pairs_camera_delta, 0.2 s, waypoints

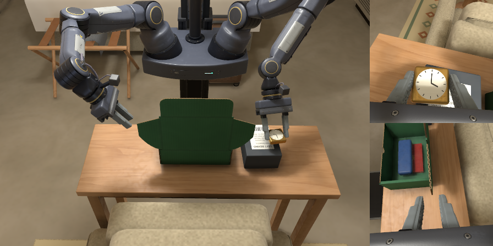R -176 -7 1023, 58 57 58, -2 72 -69, 24. L 307 41 1110, 11 99 3, -99 11 -10, 55. Base. Camera 958, -1 -69 -72

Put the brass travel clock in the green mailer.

R: position x=+0 y=+0 z=+0 | L: position x=-54 y=-11 z=+3 rotation rx=+0.1 ry=+1.4 rz=+1.4 grip=-10 | base forward=+0 left=+0 turn_left=+0.0
